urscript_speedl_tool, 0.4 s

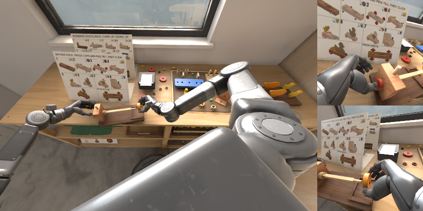R -101 525 337, -70 71 1, -9 -10 99, 41, tips 15 19 124, 21 77 126, 4 74 125, -12 71 121, -27 72 109. L -375 539 323, 73 67 12, 16 0 -99, 40, tips 15 -19 125, 21 -75 125, 4 -75 125, -12 -75 122, -27 -77 110. Base. Head -27 55. Camera 602, 1 83 55, 100 -1 0

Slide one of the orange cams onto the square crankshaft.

speedl(in_tool([0.002, -0.001, 0.003, 0.00, 0.04, 0.00]), a=5) # right
rq_move(182) # right
set_thumb([0.001, -0.015, 0.000]) # right
set_index([-0.002, 0.008, 0.000]) # right
set_middle([0.000, 0.004, 0.000]) # right
set_ring([0.000, 0.000, 0.000]) # right
set_little([0.000, 0.000, 0.000]) # right
speedl(in_tool([0.000, 0.000, 0.000, 0.00, 0.00, 0.00]), a=5) # left
rq_move(146) # left
set_thumb([0.000, 0.000, 0.000]) # left
set_index([0.000, 0.000, 0.000]) # left
set_middle([0.000, 0.000, 0.000]) # left
set_ring([0.000, 0.000, 0.000]) # left
set_little([0.000, 0.000, 0.000]) # left
set_base([0.000, 0.000, 0.000])
set_head([0.00, 0.00])
